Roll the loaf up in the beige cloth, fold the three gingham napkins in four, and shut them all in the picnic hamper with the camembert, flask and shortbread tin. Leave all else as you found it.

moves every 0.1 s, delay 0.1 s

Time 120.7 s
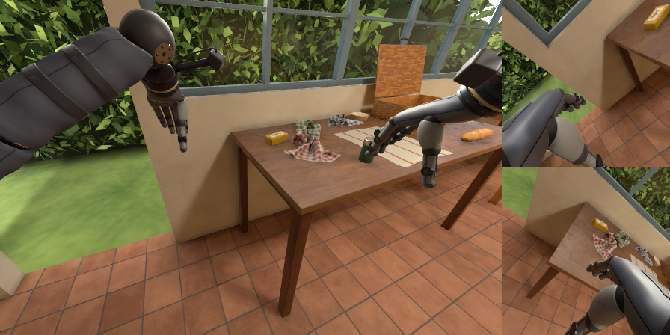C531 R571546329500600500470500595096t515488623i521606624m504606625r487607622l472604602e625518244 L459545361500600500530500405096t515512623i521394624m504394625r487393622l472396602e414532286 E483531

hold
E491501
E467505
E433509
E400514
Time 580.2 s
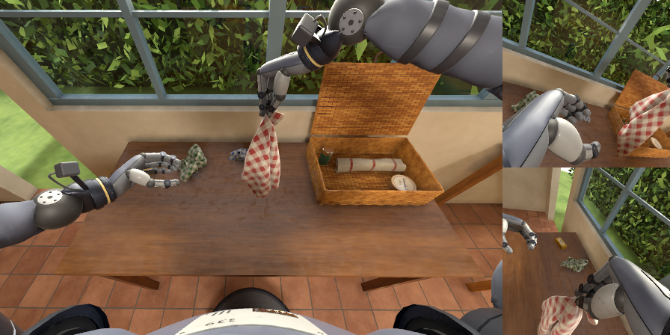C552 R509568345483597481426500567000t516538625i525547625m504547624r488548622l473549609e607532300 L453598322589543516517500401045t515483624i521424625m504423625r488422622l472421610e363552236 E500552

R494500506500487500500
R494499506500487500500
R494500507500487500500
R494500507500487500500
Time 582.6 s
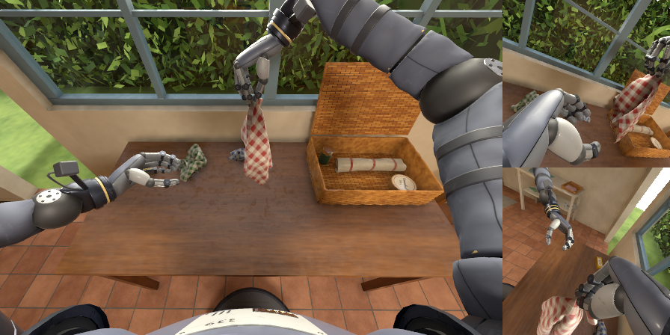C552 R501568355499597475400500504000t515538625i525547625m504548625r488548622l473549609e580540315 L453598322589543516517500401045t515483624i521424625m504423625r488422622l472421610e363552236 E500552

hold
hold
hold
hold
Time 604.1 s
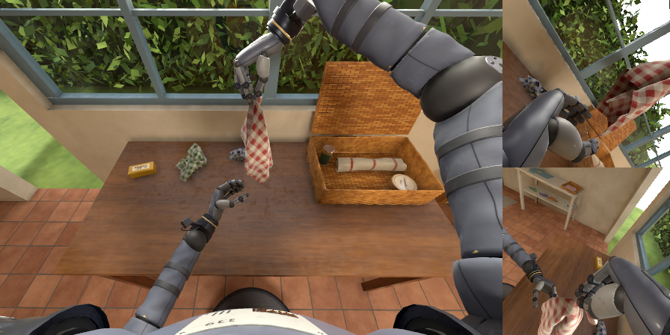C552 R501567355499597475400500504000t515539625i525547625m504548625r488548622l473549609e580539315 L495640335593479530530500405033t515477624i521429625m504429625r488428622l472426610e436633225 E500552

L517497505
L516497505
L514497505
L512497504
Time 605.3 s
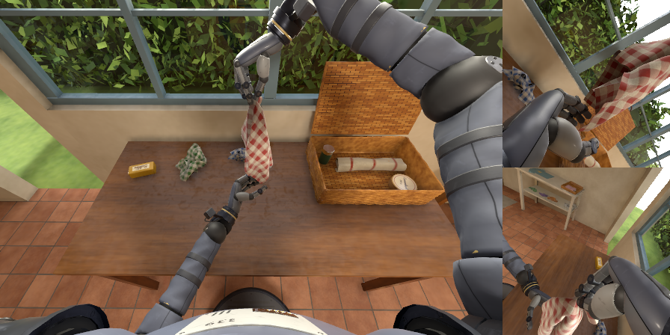C552 R501567355499597475400500504000t515539625i525547625m504548625r488548622l473549609e579539315 L510637340593479530530500405033t515477624i521429625m504429625r488428622l472426610e444634231 E500552

hold
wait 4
Lt500495500i500504500m500505500r500505500l500504500
hold
Li500504500m500505500r500505500l500504500
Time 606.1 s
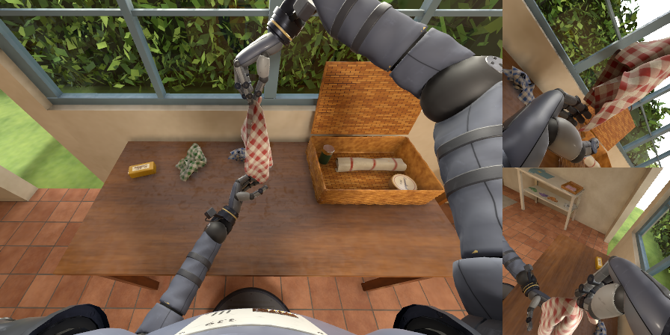C552 R501567355499597475400500504000t515539625i525547625m504548625r488548622l473549609e579539315 L510637340593479530530500405032t515476624i521430625m504430625r488429622l472427610e445634231 E500552

Lt500496500i500504500m500505500r500505500l500505500
Li500504500m500505500r500505500l500505500
Lt500496500i500504500m500505500r500505500l500506499
Lt500496500i500504500m500505500r500505500l500506499
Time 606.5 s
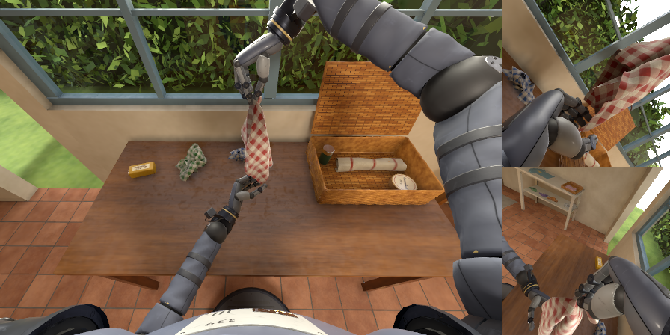C552 R501567355499597475400500504000t515539625i525547625m504548625r488548622l473549609e579539315 L510637340593479530530500405020t515471624i521436625m504437625r488436622l472433610e445634231 E500552

Lt500496500i500504500m500505500r500505500l500506500
Lt500496500i500504500m500505500r500505500l500505500
Lt500496500i500504500m500505500r500505500l500505500
Lt500496500i500504500m500505500r500505500l501505500
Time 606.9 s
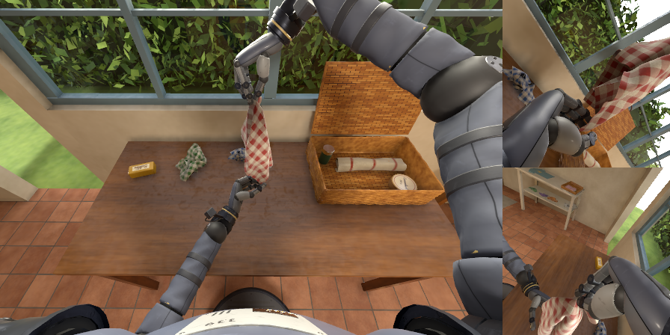C552 R501567355499597475400500504000t515539625i525547625m504548625r488548622l473549609e579539315 L510637340593479530530500405009t515466624i521440625m504443625r488442622l472441609e445634231 E500552

Lt500496500i500504500m500505500r500505500l501505500
Lt500496500i500505500
Lt500496500i500505500m500503500r500504500l500503500
Lt500496500i500505500m500504500r500505500l500505500
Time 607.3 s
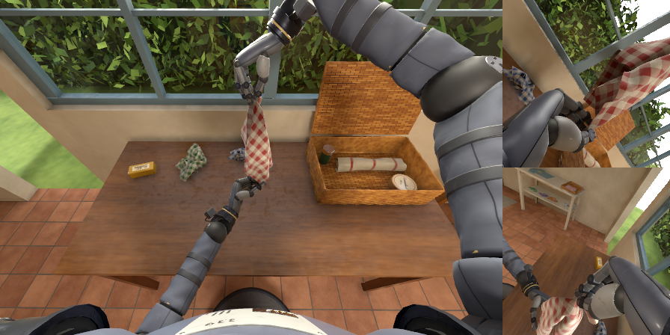C552 R501567355499597475400500504000t515539625i525547625m504548625r488548622l473549609e579539315 L510637340593479530530500405000t515461624i521445625m504449625r488448622l473447609e445634231 E500552

Lt500494500i500506499m500504500l500504500
Lt500493499i500506498
Lt500494499i500503499
Lt501489497i499507498m501504498
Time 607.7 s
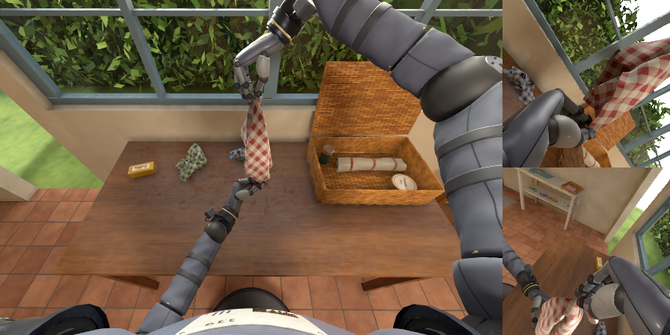C552 R501567355499597475400500504000t515539625i525547625m504548625r488548622l473549609e579539315 L510637340593479530530500405000t515461626i522448626m504451626r488453622l472451609e445634231 E500552

Lt502483494i498510497m501506497
Lt502479491i498513495m501507496
hold
hold
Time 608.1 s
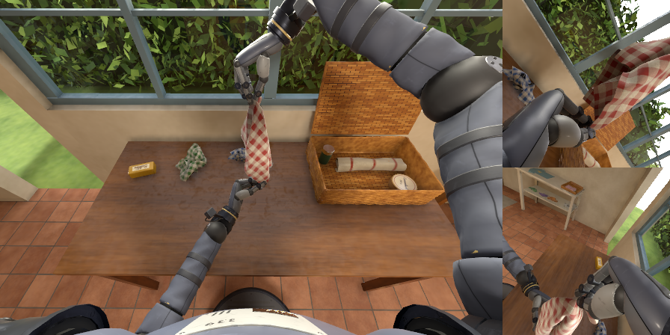C552 R501567355499597475400500504000t515538625i525547625m504548625r488548622l473549609e579539315 L510637340593479530530500405000t514461626i521450626m504452626r488453622l473451609e445634231 E500552

hold
hold
hold
hold
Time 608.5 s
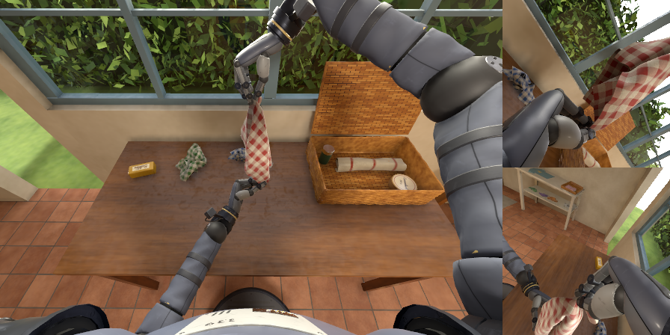C552 R501567355499597475400500504000t515539625i525547625m504548625r488548622l473549609e579539315 L510637340593479530530500405000t514461625i521450625m504452626r488453622l473451609e445634231 E500552

hold
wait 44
R502501499 L498499499500500501500
R505503499499501500500 L495497499499501502500
R511508498498504501500 L489494499498502506500
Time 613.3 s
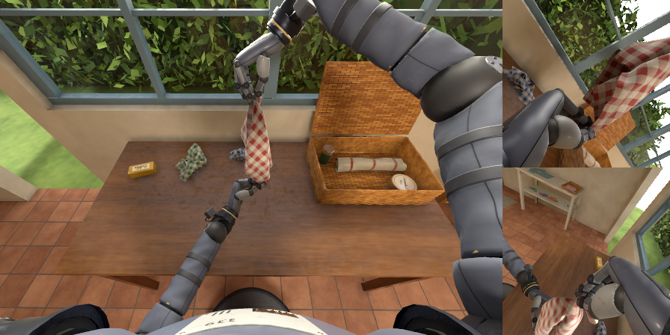C552 R501567355499597475400500504000t515539625i525547625m504548625r488548622l473549609e580539315 L510636340593480530530500405000t514461625i521450625m504452626r488453622l473451609e444634231 E500552

R517513497497506501500 L482491499498503509500
R522516497496507501500 L478488498498503511500
R525518496495508501500 L476487497497504512500
R525518496495508501500 L476487497497504513500
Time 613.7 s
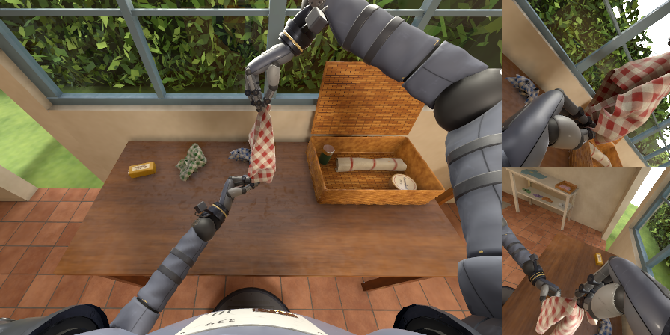C552 R508572354496596471401499512000t515538625i525547625m504548625r488548622l473549609e588543313 L503633340596492527527501404000t514461625i521450625m504452626r488453622l473451609e426632234 E500552

R525518496496508501500 L476487498497504513500
R525518496496508501500 L476486498497504513500
R525518496495508501500e524507486 L476486497497504513500e465473519
R525518495495508501500 L479486497498505513500e453452530
